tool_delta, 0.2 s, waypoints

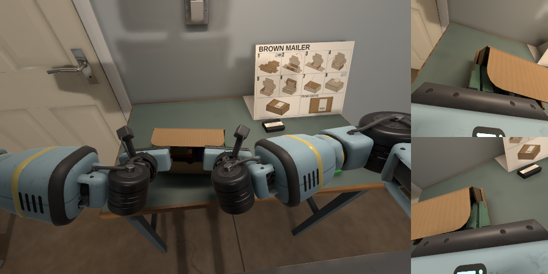R 53 383 329, 1 46 89, 100 6 -4, 2. L -145 385 327, -3 46 89, 100 -6 6, 2. Base. Head -6 47. Camera 504, 0 73 68, 100 0 0

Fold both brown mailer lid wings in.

R499501500500500501498 L501498501501500500498 B500500500
